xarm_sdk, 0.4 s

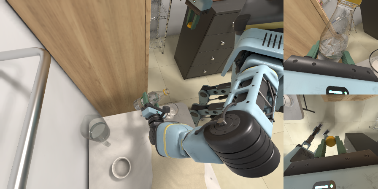R 364 77 360, 0 -1 -100, 84 -55 0, 30. L 370 439 162, 67 -72 -18, -61 -40 -69, 59. Camera 218 721 750, 29 -40 -87, -83 -55 -2
right.set_servo_cartesian([363.9, 76.6, 360.3, 179.7, 0.3, 56.9])
right.set_gripper_position(233)
left.set_servo_cartesian([369.8, 439.2, 162.1, -104.5, -44.5, -126.6])
left.set_gripper_position(460)

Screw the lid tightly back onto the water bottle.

right.set_servo_cartesian([363.7, 76.3, 360.4, 179.7, 0.3, 56.9])
right.set_gripper_position(172)
left.set_servo_cartesian([371.3, 381.1, 200.4, -116.1, -59.4, -123.1])
left.set_gripper_position(433)
